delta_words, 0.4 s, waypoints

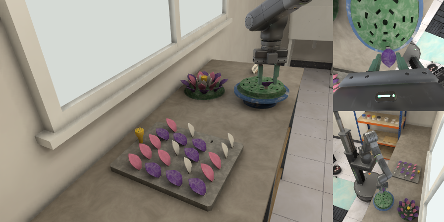R 349 420 895, -1 99 -11, 99 0 -12, 43. Base. Camera 547, -4 50 87, 100 8 0

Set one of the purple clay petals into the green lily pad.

R left 2 down 9 near 2 close 5 B500500500
